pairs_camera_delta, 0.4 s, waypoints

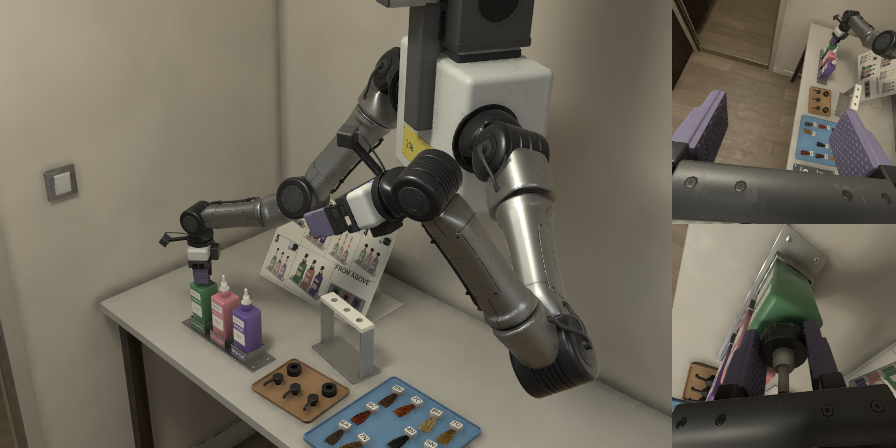R -357 137 2192, -1 88 47, 4 -47 88, 36. L 5 -19 1186, -65 18 74, 65 -38 66, 94. Base. Camera 1313, 1 -89 -46

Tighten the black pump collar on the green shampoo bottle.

R: position x=+0 y=+0 z=+0 rotation rx=+0.0 ry=+0.0 rz=+0.1 grip=+15 | L: position x=+0 y=+0 z=+0 | base forward=+0 left=+0 turn_left=+0.0
